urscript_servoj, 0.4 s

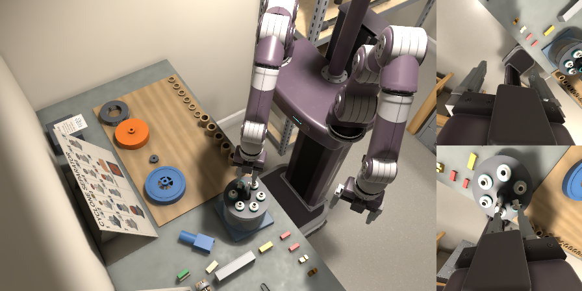R joints -44 27 37 77 1 34 0, 378 123 217, 5 6 -100, 69 -73 -1, 36. L joints 52 1 21 122 0 35 -20, 233 411 321, 0 1 -100, 53 -85 0, 94. Torso joints 848. Base. Camera 805 601 1313, -31 -47 -82, -85 53 1
servoj([-0.7701, 0.4775, 0.6410, 1.3486, 0.0089, 0.5958, 0.0043]) # right
rq_move(156) # right
servoj([0.9071, 0.0094, 0.3719, 2.1380, -0.0010, 0.6144, -0.3484]) # left
rq_move(0) # left
set_torso([0.848])
set_base([0.000, 0.000, 0.0000])

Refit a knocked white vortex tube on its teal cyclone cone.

servoj([-0.7365, 0.5468, 0.5892, 1.2800, -0.0033, 0.7185, 0.0310]) # right
set_base([0.000, 0.000, -0.0002])
